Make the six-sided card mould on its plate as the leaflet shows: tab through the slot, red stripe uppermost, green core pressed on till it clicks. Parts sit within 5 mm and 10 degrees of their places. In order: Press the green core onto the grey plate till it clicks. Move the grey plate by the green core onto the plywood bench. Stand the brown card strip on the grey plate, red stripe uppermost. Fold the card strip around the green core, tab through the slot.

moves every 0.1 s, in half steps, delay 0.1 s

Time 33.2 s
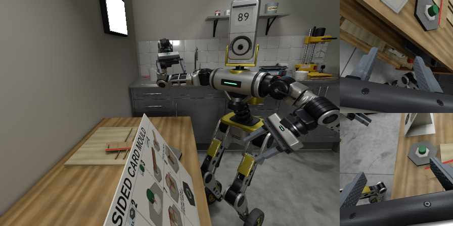C520 R503530470520561423402505479110e487554555 L563581373431569521485457589062e664572383

hold
hold
R498510474510514493478
R499520447522528485500
R496530428528536475500
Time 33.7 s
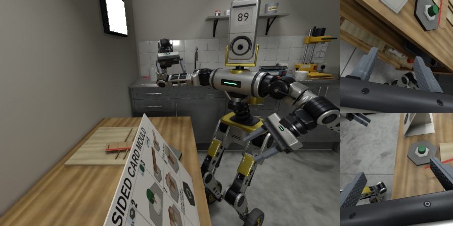C520 R503531466517564425402510486095e485552550 L563581373431569521485458589062e663572383

R494540423528542471500
R486550422529548468500
R479558421529554468500
R468568425529556473500
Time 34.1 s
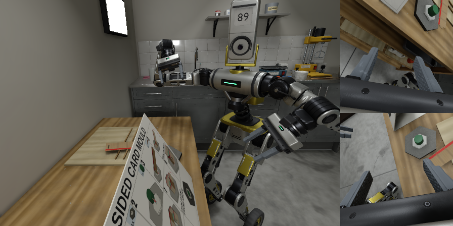C520 R500542448509577437409533527088e482548534 L563581373431569521485458589062e663572383

R458578432528556480500
R448584443525556492500
R438586455523554502500
R430588470520550513500
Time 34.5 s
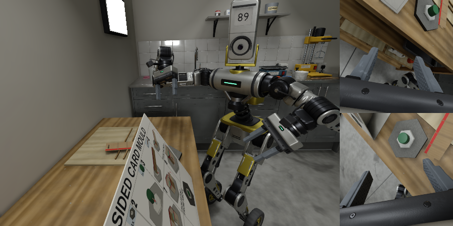C520 R491557436496587451428532562088e482549522 L563581373431569521485458589062e663572383

R424590481519546520500
R421590494516542528500
R419586502514538533500
R418584509513536536500
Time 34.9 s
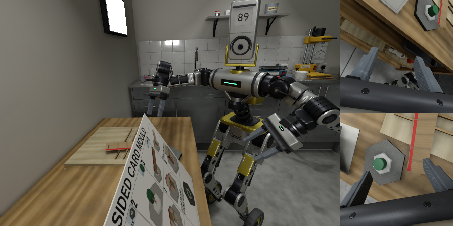C520 R475576433468589468450513585088e483552517 L563581373431569521485457589062e663572383

R420582514510534535500
R434570515505530529500
R449556514502524521500
R471532510501514511500
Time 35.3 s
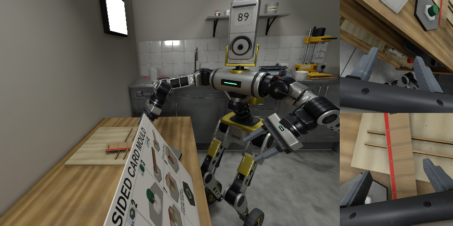C520 R459593436442580485472497596088e484558515 L563581373431569521485457589062e663572383

hold
hold
hold
R492522493501502502500
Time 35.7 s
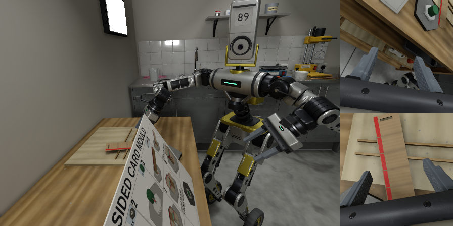C520 R458594436440579487474497597088e484558515 L563581373431569521485457589062e663572383

R484544486503502501500
R482552486
R483544493
R487534495
